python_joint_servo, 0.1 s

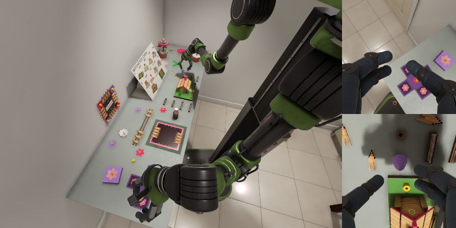R joints 81 14 74 39 -77 104, 227 -697 114, 0 1 -100, -99 16 0, 42, tips 0 -30 145, 12 29 147, -12 29 147. L joints 33 5 136 40 -104 104, 481 398 421, 43 30 -85, 57 -82 0, 20, tips 0 19 145, 12 -18 147, -12 -18 147. Torso joints 816. Base. Camera 418 459 935, -5 -61 -79, -100 2 5
right.servo_j([1.410, 0.252, 1.292, 0.681, -1.346, 1.809])
right.gripper.move(0.042)
right.move_thumb(0.000, -0.030, 0.145)
right.move_index(0.012, 0.029, 0.147)
right.move_middle(-0.012, 0.029, 0.147)
left.servo_j([0.569, 0.085, 2.382, 0.702, -1.816, 1.813])
left.gripper.move(0.020)
left.move_thumb(0.000, 0.019, 0.145)
left.move_index(0.012, -0.018, 0.147)
left.move_middle(-0.012, -0.018, 0.147)
torso.move(0.816)
base.move(0.000, 0.000, 0.000)

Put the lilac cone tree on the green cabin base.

right.servo_j([1.413, 0.254, 1.264, 0.682, -1.326, 1.791])
right.move_middle(-0.012, 0.029, 0.146)
left.servo_j([0.568, 0.085, 2.380, 0.700, -1.815, 1.813])
left.move_thumb(0.000, 0.019, 0.146)
